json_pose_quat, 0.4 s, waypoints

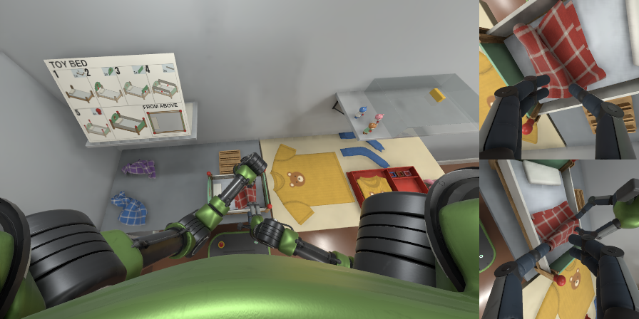R 263 -64 168, 75 15 -65, 67 -17 73, 30, tips 0 -24 146, 12 23 146, -12 23 147. L 412 -52 125, -10 -13 -99, 45 88 -16, 29, tips 0 24 145, 12 -22 146, -12 -23 147. Base. Camera 96 -5 976, 47 -3 -88, -6 -100 0
{"right": {"position": [0.263, -0.064, 0.168], "rotation": [0.214, 0.673, 0.610, 0.360], "gripper": 0.030, "thumb": [0.000, -0.024, 0.146], "index": [0.012, 0.023, 0.146], "middle": [-0.012, 0.023, 0.147]}, "left": {"position": [0.412, -0.052, 0.125], "rotation": [0.031, -0.237, -0.968, 0.076], "gripper": 0.029, "thumb": [0.000, 0.024, 0.145], "index": [0.012, -0.022, 0.146], "middle": [-0.012, -0.023, 0.147]}, "base": [0.000, 0.000, 0.000]}

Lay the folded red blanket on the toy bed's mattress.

{"right": {"position": [0.263, -0.063, 0.168], "thumb": [0.000, -0.025, 0.146]}, "left": {"position": [0.413, -0.056, 0.116], "rotation": [0.013, -0.076, -0.994, 0.078], "index": [0.012, -0.023, 0.146]}}
